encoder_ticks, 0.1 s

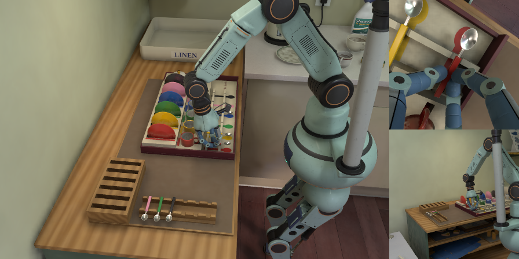R joints -15 26 112 2 50 -77, 371 116 52, -25 -1 -97, -1 100 0, 4, tips 0 -18 146, 5 2 147, -6 2 148. Torso joints 304. Base. Camera 315 1126 940, 9 -77 -63, -99 -12 0
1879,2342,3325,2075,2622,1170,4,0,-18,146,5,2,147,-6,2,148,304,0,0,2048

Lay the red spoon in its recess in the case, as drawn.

1879,2338,3339,2077,2596,1180,0,0,-13,144,-4,-3,142,5,-2,142,304,0,0,2048
